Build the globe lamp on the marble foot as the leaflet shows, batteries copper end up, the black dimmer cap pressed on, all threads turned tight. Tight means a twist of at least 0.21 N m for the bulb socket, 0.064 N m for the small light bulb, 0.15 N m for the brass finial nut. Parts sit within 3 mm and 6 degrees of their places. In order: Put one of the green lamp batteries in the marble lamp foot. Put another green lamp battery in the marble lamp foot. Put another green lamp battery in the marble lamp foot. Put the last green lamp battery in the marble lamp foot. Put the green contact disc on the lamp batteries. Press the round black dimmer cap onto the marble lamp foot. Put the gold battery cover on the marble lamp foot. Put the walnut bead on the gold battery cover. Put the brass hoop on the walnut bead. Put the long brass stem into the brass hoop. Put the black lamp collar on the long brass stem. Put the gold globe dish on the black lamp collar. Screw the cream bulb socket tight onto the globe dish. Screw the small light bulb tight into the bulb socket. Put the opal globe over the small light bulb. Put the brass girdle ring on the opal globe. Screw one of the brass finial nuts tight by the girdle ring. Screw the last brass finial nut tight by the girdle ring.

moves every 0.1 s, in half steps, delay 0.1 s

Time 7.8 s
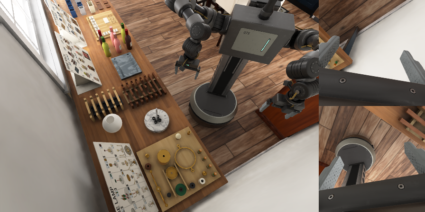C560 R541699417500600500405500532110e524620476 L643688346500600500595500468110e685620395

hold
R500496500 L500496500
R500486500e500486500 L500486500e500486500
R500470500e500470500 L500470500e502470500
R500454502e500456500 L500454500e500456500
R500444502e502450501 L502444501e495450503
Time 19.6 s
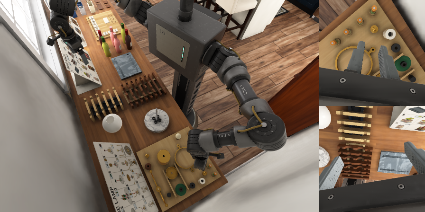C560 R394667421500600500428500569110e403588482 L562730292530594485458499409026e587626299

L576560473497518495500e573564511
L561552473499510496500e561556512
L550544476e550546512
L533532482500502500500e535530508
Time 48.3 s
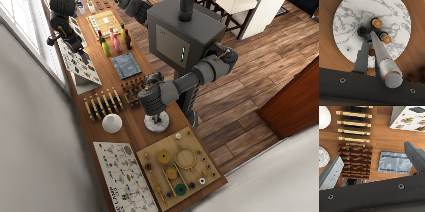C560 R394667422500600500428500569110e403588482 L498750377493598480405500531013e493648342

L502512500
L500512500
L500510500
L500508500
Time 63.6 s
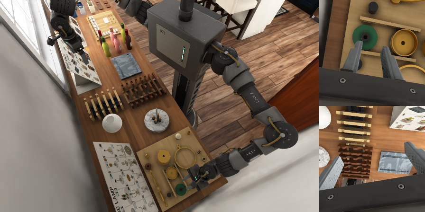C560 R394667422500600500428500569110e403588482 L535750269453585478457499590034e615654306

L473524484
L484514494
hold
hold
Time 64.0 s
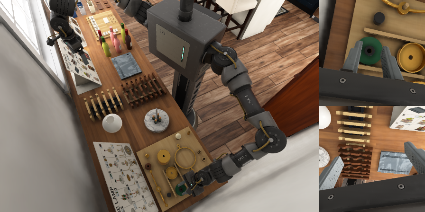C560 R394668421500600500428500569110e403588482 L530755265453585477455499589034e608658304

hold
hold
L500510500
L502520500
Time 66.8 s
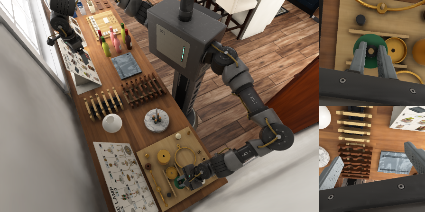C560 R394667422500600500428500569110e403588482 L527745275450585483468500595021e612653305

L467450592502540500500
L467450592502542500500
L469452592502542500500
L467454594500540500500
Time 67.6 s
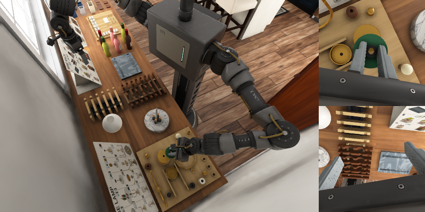C560 R394667421500600500428500569110e403588482 L515726311448585511523501597021e609647303

L468468598502540500500e448480482
L470472596500540500500
L469476600500540500500
L468478598502540501500
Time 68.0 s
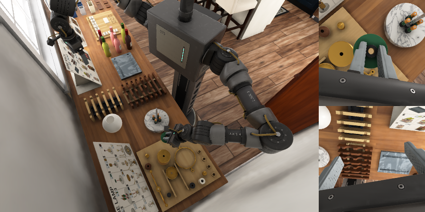C560 R394668422500600500428500569110e403588482 L509720331454585525548500588021e599644300

L469482600502540501500
L469484600502540500500
L471484602500540500500e396488494
L470484598500540500500e394486495
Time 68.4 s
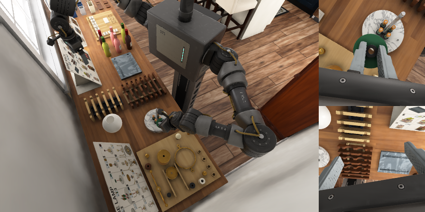C560 R394667421500600500428500569110e403588482 L503716350462585538570500571021e582643297

L473488593500538500500e394488503
L476496580500532500500e405498507
L482504560500524502500e430504507
L490512535502514501500
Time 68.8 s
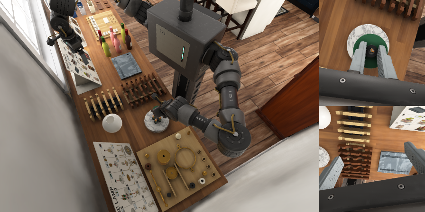C560 R394668422500600500428500569110e403588482 L497714369473585546586500551021e561640297

L497518515
hold
hold
L500500500
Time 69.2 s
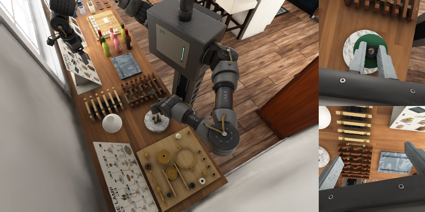C560 R394667421500600500428500569110e403588482 L496717374476584548589500545021e556643298

hold
L500500500
L502502500500500498500
L502504500
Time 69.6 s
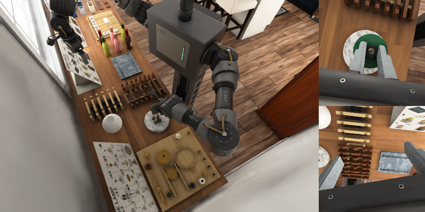C560 R394667422500600500428500569110e403588482 L496717374475584548589500546021e556643298

L500506500501500498500
L500510500501500498500
L500512500
L500512500500500498500
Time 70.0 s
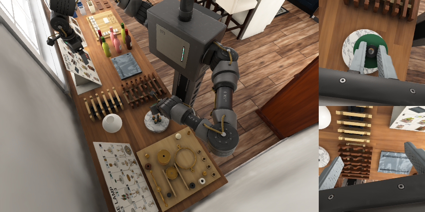C560 R394667422500600500428500569110e403588482 L496718373477584548589498545021e556644298

L500510500501500498500
L500510500501500498500
L500512498
L500512498
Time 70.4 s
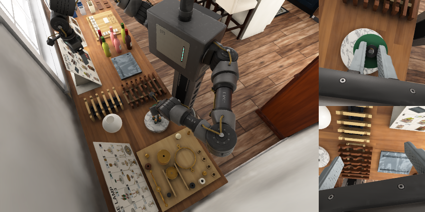C560 R394667421500600500428500569110e403588482 L496720373478584549589497545021e555645299

L500512500
L500510500
L500510500
L500510500
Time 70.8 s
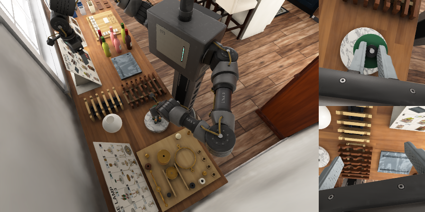C560 R394667422500600500428500569110e403588482 L496723373478584549589497545021e555647299

L500510500499500502500
hold
hold
hold
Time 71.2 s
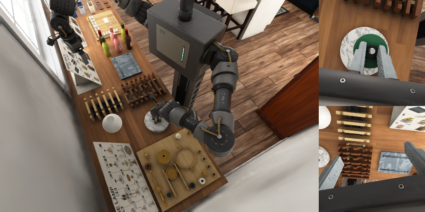C560 R394667422500600500428500569110e403588482 L496724373477584549589498545021e555649299

L500508502
L502520501499500502500
L502540501
L502556500499500502500
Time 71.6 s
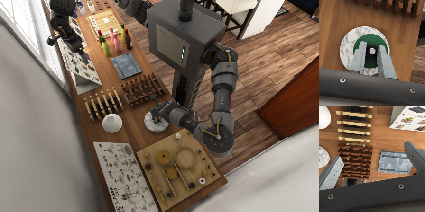C560 R394667422500600500428500569110e403588482 L496727374477584548589499545021e555650299

L500568500499500502500
L500570500
L500562500e498540509
L502552500
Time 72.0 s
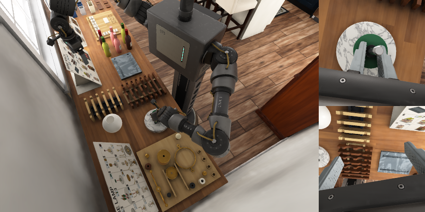C560 R394667421500600500428500569110e403588482 L496740374476585548589500545021e556660300

L500536500
L500522500500500500511
L500510500
hold
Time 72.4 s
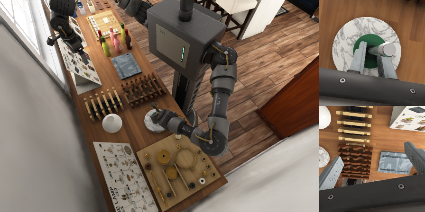C560 R394667421500600500428500569110e403588482 L496747374476585548589500545022e555665301

L500502500
hold
L500500500
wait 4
L502490491500496500504
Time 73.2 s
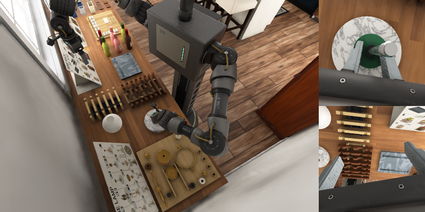C560 R394667421500600500428500569110e403588482 L496747373476585548589500545032e556666301

L503482479498492499500
L508480447497484497500
L511484419495474495500
L515484393494466493500
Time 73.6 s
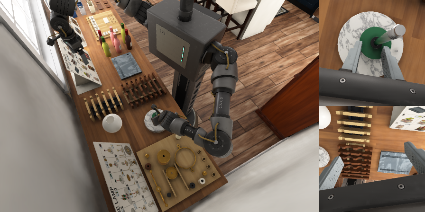C560 R394668422500600500428500569110e403588482 L497744366474586544585499552036e559663300

L517484383492462492500
L517484376492460492500
L517486376492460492500e560460494
L519488376494460491500
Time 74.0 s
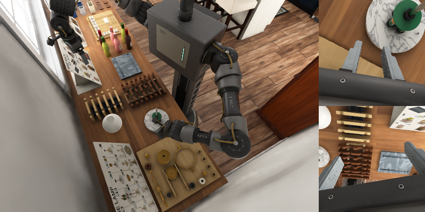C560 R394667421500600500428500569110e403588482 L500741343468589532569498572036e573656298

L518492380494460491500
L520498378494460491500
L520502378494462491500
L520508378495460489500
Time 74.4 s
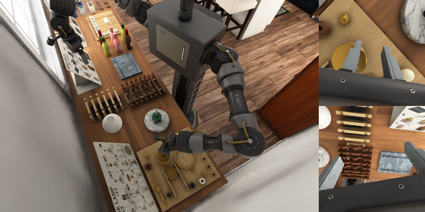C560 R394667422500600500428500569110e403588482 L504740319466592520547498588036e582651297

L520512378495460489500
L520518380495460489500
L522522379495460489500
L523526381497460488500
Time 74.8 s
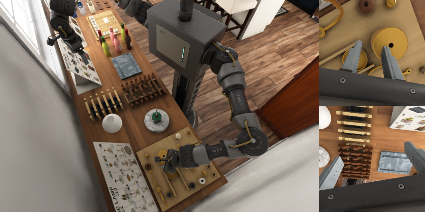C560 R394667422500600500428500569110e403588482 L507742294469595508521498598036e584650297

L521528382498462490500e464506496
L519528384498462490500
L518528389498464490500
L517530407498468490500
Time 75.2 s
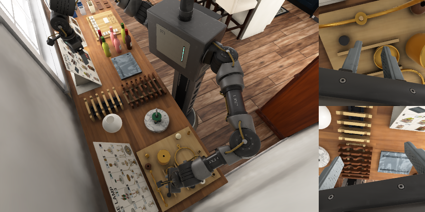C560 R394667421500600500428500569110e403588482 L512748271475597500494498600036e578651297

L512532429496476493500
L507530459497486495500
L504526483
L501516498
